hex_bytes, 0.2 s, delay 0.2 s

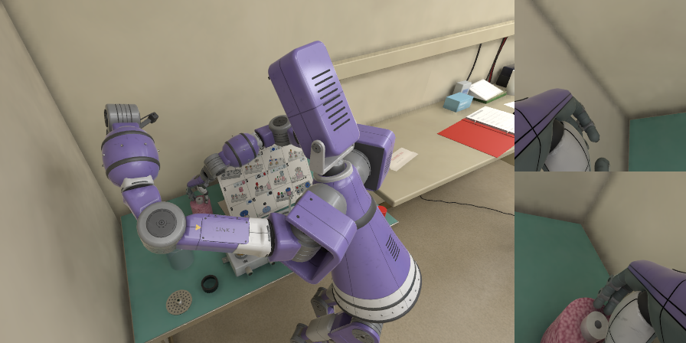R -299 813 887, 0 100 1, -91 0 41, 48, tips 15 15 125, 24 78 126, 6 79 125, -10 40 66. L -420 487 691, 0 100 0, 82 0 -57, 12, tips 17 -28 106, 17 -66 108, 6 -43 74, -10 -41 66. Base. Camera 910, -4 61 79, 100 7 0

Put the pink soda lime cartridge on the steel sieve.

800800800800800800A8C80181F8018007CA8008007D7800800800800800800800800800800DF2800800800800800800800800800800800800800800800
